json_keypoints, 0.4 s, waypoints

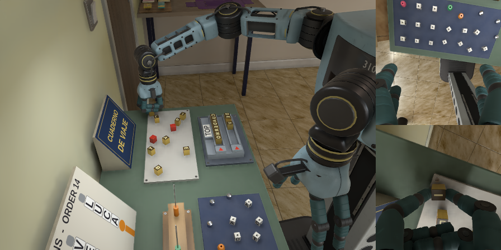R 573 -386 899, 0 0 -100, -98 -20 0, 15, tips 19 -15 132, 19 16 132, -19 -19 81, -19 12 105. L 360 241 1091, 0 0 -100, 0 -100 0, 112, tips 19 66 131, 19 -66 131, -19 -66 131, -19 66 131. Base. Camera 607 480 1504, -15 -77 -62, -98 21 -3
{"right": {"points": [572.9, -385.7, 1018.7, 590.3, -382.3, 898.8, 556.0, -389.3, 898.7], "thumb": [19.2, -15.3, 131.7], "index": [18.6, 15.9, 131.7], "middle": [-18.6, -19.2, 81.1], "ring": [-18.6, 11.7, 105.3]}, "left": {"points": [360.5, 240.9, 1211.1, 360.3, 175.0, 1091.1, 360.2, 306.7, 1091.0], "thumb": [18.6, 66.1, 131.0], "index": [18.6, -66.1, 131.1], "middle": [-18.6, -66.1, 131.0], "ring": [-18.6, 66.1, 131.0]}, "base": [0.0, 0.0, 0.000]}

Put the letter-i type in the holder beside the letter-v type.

{"right": {"points": [560.7, -375.9, 1029.7, 570.7, -374.1, 909.7, 550.9, -377.8, 909.7], "thumb": [19.5, -10.7, 129.9], "index": [18.6, 8.0, 129.7], "middle": [-18.6, -21.6, 84.7], "ring": [-18.6, 19.7, 95.3]}, "left": {"points": [360.6, 240.8, 1211.1, 360.5, 174.9, 1091.1, 360.3, 306.6, 1091.0]}}
